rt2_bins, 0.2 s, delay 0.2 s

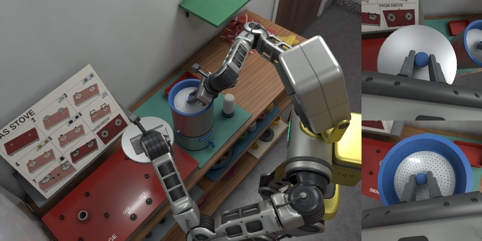R 464 -136 285, 63 -3 -78, -4 -100 0, 22. L 558 93 358, 44 -51 -75, -76 -65 0, 29. Base. Camera 226 563 1276, 21 -50 -84, -96 -26 -9

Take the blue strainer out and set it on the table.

0 126 121 151 128 128 125 255 128 128 128 128 128 128 212 128 128 128
